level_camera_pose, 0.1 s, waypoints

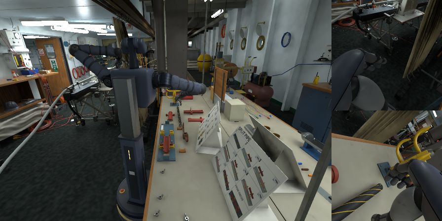R 124 583 1689, 9 92 38, -55 -27 79, 65, tips 15 6 125, 21 87 126, 4 87 126, -13 87 122, -28 89 109. L -408 137 1600, 40 66 63, 84 1 -54, 96, tips 15 12 123, 21 -106 124, 4 -106 125, -13 -107 122, -28 -104 102. Base. Camera 708, -1 37 93, 100 3 0
R531646672509592538445473579065t500500500i500500500m500500500r500500500l500500500 L398534650540566563584501446096t500500500i500500500m500500500r500500500l500500500 B500500500

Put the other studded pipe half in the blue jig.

R545647671508594534463471588066m500499500 B501500500
